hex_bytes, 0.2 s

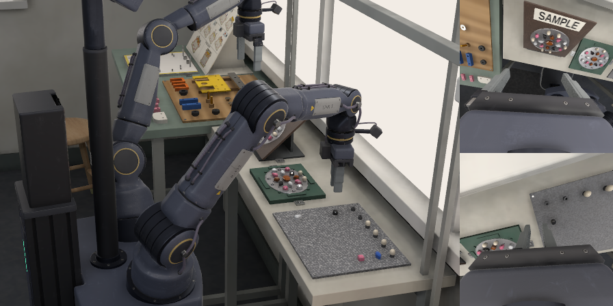R 272 797 1586, 0 100 0, 9 0 -100, 24. L 59 598 1989, 0 100 0, 37 0 -93, 110. Base. Camera 857, 0 41 91, 100 -1 0

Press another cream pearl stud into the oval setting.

8F1A2A81D800800800C75800800800800800800000800800800
